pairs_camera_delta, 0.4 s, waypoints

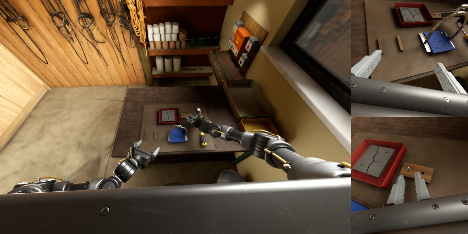R 94 3 921, -44 -25 86, 85 -43 31, 21. L -159 173 729, 30 -31 90, 93 30 -21, 110. Base. Head -2 55. Camera 818, 0 -57 -82

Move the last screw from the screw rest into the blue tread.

R: position x=-24 y=-20 z=+36 rotation rx=-0.1 ry=+0.2 rz=-0.3 | L: position x=+0 y=+0 z=+0 | base forward=+0 left=+0 turn_left=+0.0
